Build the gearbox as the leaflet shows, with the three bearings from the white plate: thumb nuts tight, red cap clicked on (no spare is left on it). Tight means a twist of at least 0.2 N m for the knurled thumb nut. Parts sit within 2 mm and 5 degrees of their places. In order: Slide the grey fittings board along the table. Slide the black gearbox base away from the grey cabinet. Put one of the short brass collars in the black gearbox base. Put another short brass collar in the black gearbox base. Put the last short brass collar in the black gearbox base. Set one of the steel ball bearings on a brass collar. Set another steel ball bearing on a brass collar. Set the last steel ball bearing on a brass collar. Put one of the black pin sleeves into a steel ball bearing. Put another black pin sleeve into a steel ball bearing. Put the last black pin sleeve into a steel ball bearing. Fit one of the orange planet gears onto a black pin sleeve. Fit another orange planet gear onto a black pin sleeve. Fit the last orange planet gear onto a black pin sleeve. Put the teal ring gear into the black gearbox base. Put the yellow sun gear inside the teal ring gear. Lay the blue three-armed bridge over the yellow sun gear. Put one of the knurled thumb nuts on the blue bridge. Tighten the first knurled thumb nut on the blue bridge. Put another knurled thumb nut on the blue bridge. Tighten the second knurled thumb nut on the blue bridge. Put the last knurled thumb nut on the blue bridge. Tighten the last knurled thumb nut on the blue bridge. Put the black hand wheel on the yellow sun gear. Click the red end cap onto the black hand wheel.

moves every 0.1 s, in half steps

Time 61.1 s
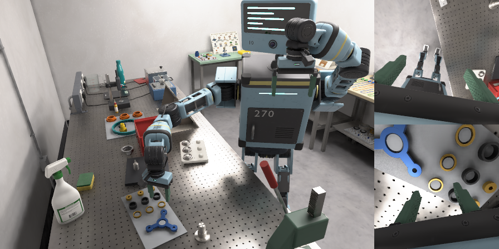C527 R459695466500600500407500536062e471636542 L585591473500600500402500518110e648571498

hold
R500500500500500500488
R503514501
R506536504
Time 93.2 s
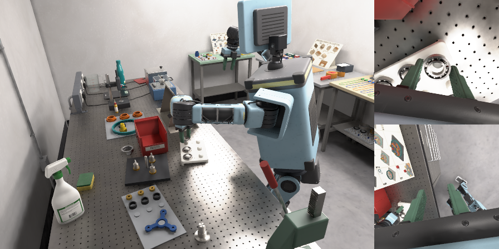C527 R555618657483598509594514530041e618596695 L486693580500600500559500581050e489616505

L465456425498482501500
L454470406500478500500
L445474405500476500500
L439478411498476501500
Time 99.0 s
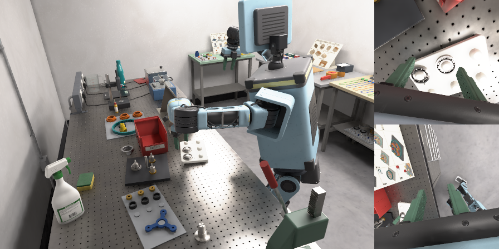C527 R555618657483598509594514530041e619596695 L484690561500600500556500583079e492615486

L545514526502512499500
L524508513500506500500
L508502506
hold
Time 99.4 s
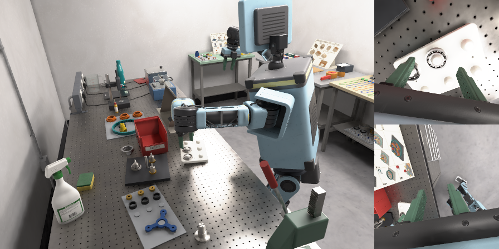C527 R555618657483598509594514530041e619596695 L489691563500600500559500581079e491616489

hold
L497520499500500500488
L497540499
L500544500
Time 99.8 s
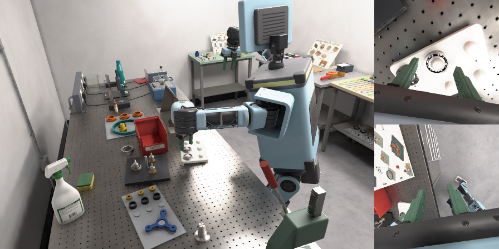C527 R555618657483598509594514530041e619596695 L488697563500600500559500581067e491618490

L500534500
L500522500
L500510500
hold
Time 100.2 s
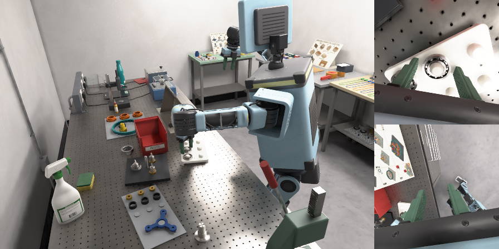C527 R555618657483598509594514530041e619596695 L488701563500600500559500581067e491621490

hold
L500500500500500500473
hold
hold
hold
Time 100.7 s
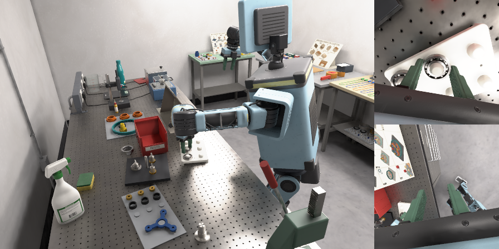C527 R555618657483598509594514530041e619596695 L488701563500600500559500581050e491621490

L500498500
L500492500
L500482500
L497462499
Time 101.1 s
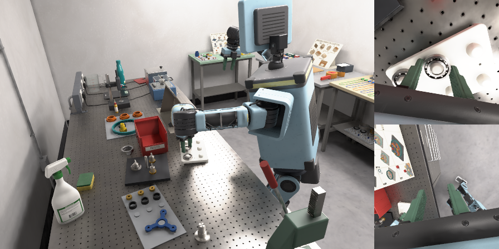C527 R555618657483598509594514530041e619596695 L488699563500600500559500581050e491620490

L493448492
L472450470499494498500
L449460446499486498500e514480449
L434474432500482500500e516486443
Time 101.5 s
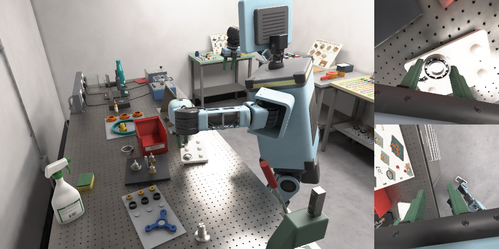C527 R555618657483598509594514530041e619596695 L482689557500600500555500584050e493615483

L427484426500480500500e519496445
L427488426500480500500e518502449
L427488426500480500500e517500458
L429490425498482501500
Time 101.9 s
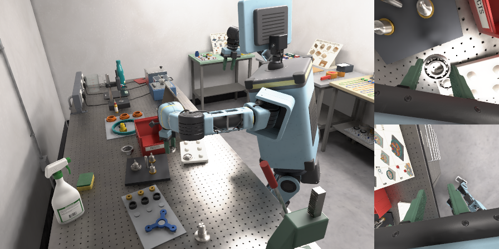C527 R555618657483598509594514530041e618596695 L466686541501600500542499591050e497615472

L428486428500482500500
L430496427500480500500
L433506430498482501500
L447510447498486501500
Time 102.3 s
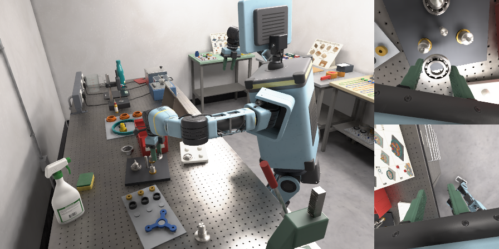C527 R555618657483598509594514530041e619596695 L451685525501600500529500596050e499617466

L464512464500490500500
L481506483
hold
L500500500
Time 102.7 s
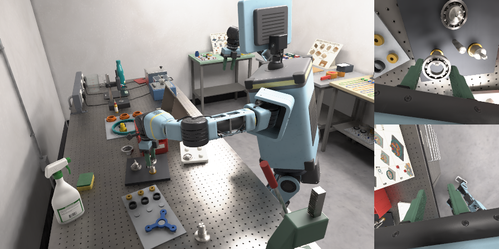C527 R555618657483598509594514530041e619596695 L446687520501600500524500597050e499618466

hold
L500504500
L503518501499500503500
L503532501497500503500
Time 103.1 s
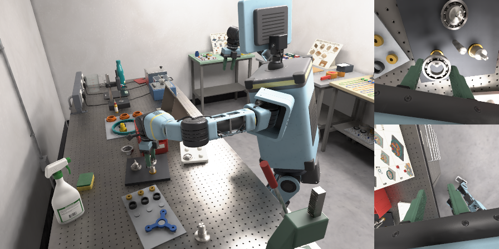C527 R555618657483598509594514530041e619596695 L446688520500600500524500597050e499618466

L501534502e498506505
L499530503e498506505
L500530500e498506505
L502530499
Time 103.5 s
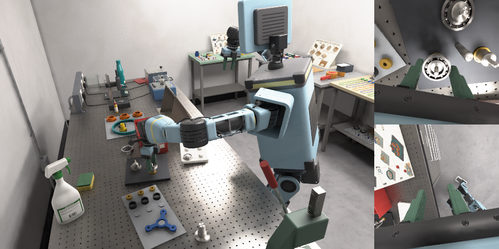C527 R555618657483598509594514530041e619596695 L446696520500600499524502597050e498620467

L500528500
L500526500
L500516500
hold
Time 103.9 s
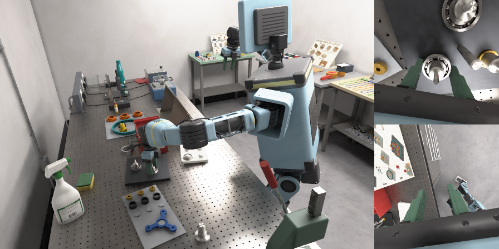C527 R555618657483598509594514530041e619596695 L446700520499600499524501597050e498622468

hold
hold
L500502500500500500510
L500502500500500500509
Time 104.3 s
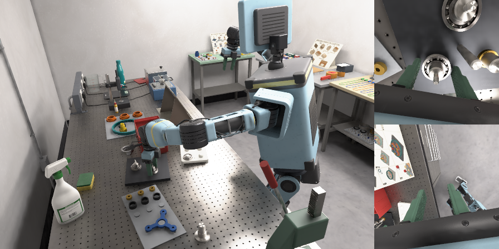C527 R555618657483598509594514530041e619596695 L446701520499600499524501597060e498622468

hold
hold
L502486499
L505462502
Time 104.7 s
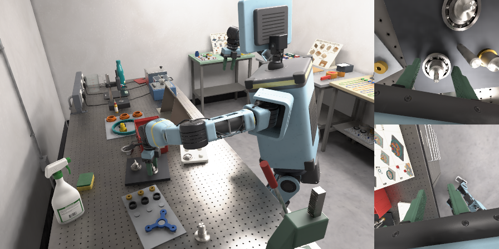C527 R555618657483598509594514530041e619596695 L447699520499600499524501597059e498621468

L519448512500488500500
L540452524500466500500
L556466533500450500520
L567482540502444499500
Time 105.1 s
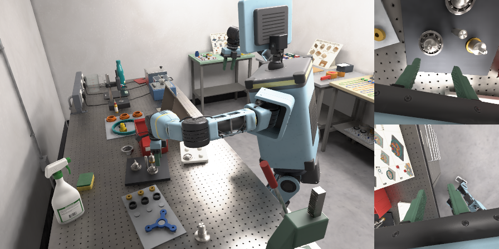C527 R555618657483598509594514530041e619596695 L456690526499600499497501600067e500618465

L572496542502442499500e500492500
L572506542501442497500e498492505
L573510544502442499500
L575508545502442499500
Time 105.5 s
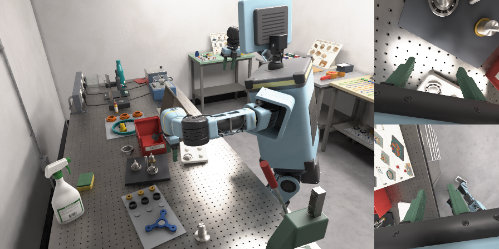C527 R555618657483598509594514530041e619596695 L472691535499600499455500589079e499617466

L575506544502442499500
L573504544502442499500
L565502539502450499500
L548502528502462499500e491494522
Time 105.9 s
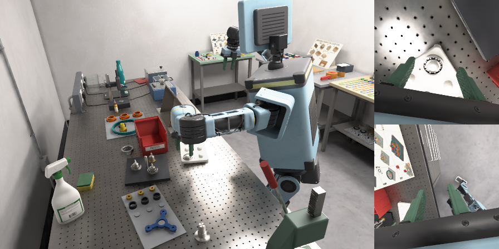C527 R555618657483598509594514530041e619596695 L487691544499600500424500565079e497617470

L527502516502476499500
L511500507
hold
hold
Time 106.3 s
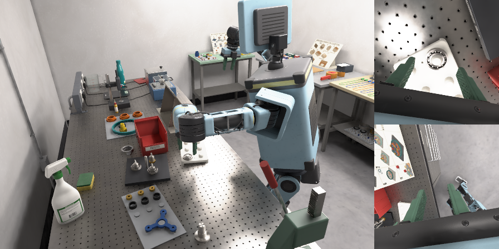C527 R555618657483598509594514530041e619596695 L490691546500600500419499559079e497616471

L500520500499500498488
L497538499
L497542499
L500534500
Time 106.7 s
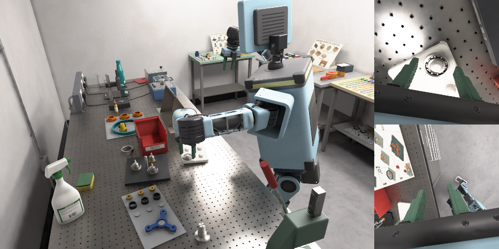C527 R555618657483598509594514530041e619596695 L489699545500600500419500559067e496619472

L501522502
L500510500
hold
hold
L500500500500500500473
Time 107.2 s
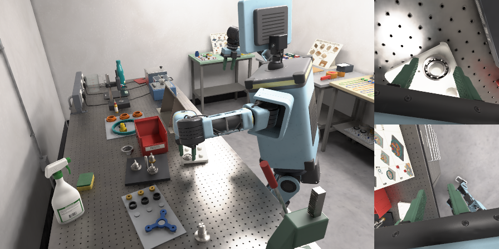C527 R555618657483598509594514530041e619596695 L489701546500600500419500559067e496620473

hold
hold
hold
L500498500
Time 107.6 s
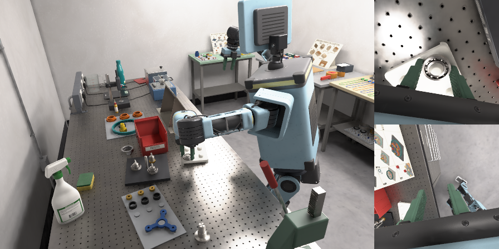C527 R555618657483598509594514530041e619596695 L489701546500600500419500559050e496620473

L500492500
L500482500
L498464501
L491450499
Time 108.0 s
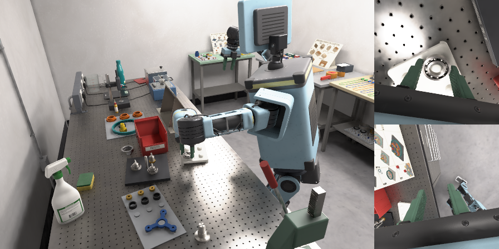C527 R555618657483598509594514530041e619596695 L489697546500600500419500559050e496619472

L463450498
L431458497e501478502
L411470495
L403480496
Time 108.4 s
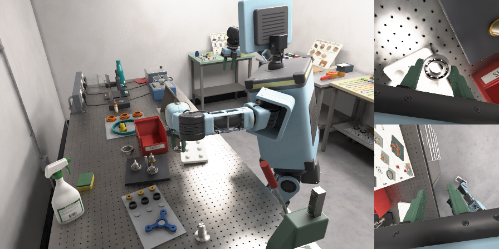C527 R555618657483598509594514530041e619596695 L476687545501600500419500559050e496615472

L403484496
L402486494
L403496496
L409506496
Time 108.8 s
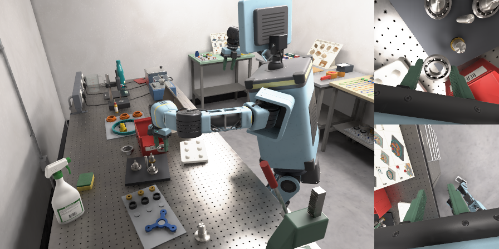C527 R555618657483598509594514530041e619596695 L455685544501600500419501559050e494616479

L428510496
L450510496
L476506498
L494502500
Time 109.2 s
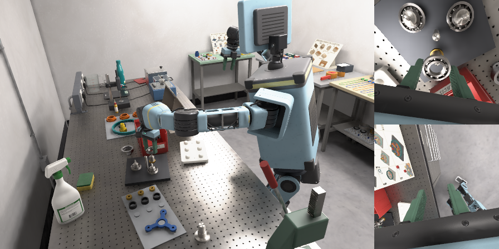C527 R555618657483598509594514530041e619596695 L443687543500600500419500559050e492618485

L501500502501500502500
hold
hold
L499516498
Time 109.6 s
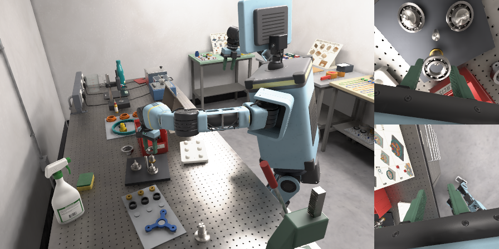C527 R555618657483598509594514530041e619596695 L443687543500600500419499559050e492618485

L499534496498500501500e498506507
L497538497
L498530501
L502530499
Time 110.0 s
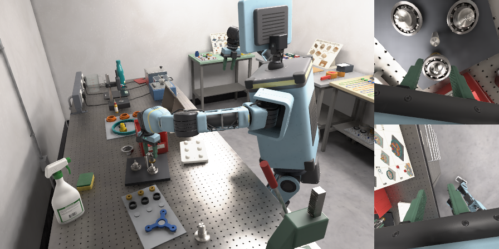C527 R555618657483598509594514530041e619596695 L443694543500600500419500559050e491620486

L500530500
L499530498
L499526498
L499514498
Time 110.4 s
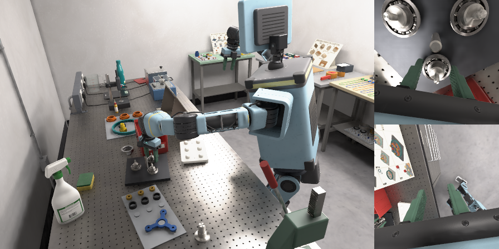C527 R555618657483598509594514530041e619596695 L443700543499600500419500559050e491623487

hold
hold
L500500500
hold
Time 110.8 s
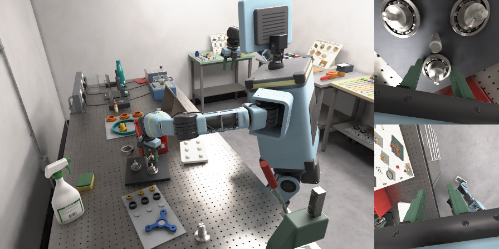C527 R555618657483598509594514530041e619596695 L443700543499600500419500559050e491623487

hold
hold
L500500500500500500510
L500500500500500500509
hold
